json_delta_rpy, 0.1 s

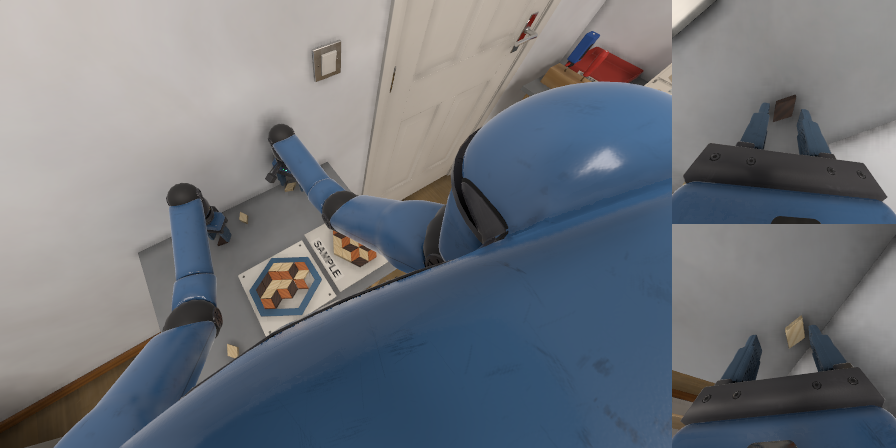R 639 -231 38, 0 0 -100, 81 59 0, 67. L 594 71 39, -1 0 -100, 66 75 0, 40. Base. Camera 83 -36 809, 38 -26 -89, -57 -82 0

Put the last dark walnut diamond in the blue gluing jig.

{"right": {"position": {"x": 0.2, "y": -0.4, "z": -2.3}, "grip": 0.73}, "left": {"position": {"x": 0.4, "y": 0.8, "z": -3.2}}}
